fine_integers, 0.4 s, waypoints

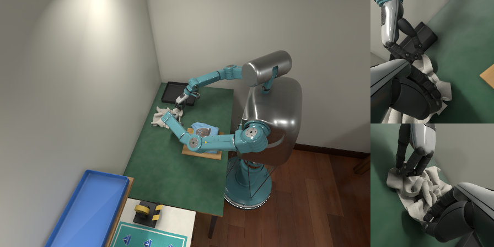R 600 -125 53, 2 1 -100, 78 63 2, 0, tips 16 41 123, 21 56 125, 4 55 124. L 589 18 36, 1 -1 -100, -20 98 -2, 0, tips 15 -42 122, 21 -56 125, 4 -55 124. Base. Camera 150 829 1195, 26 -57 -78, -94 -35 -5
59997,-12481,5337,13538,28219,346,0,1603,4131,12294,2097,5582,12457,371,5533,12384,58863,1817,3601,-3082,31139,-220,0,1501,-4161,12233,2099,-5585,12463,396,-5495,12420,0,0,0

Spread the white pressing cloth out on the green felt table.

59983,-12541,6188,13538,28233,338,0,1636,5210,11889,2094,4876,12222,391,5302,12284,58643,2062,5312,-4324,31059,-414,0,1695,-5079,11922,2022,-4872,12220,416,-5211,12295,-55,8,3
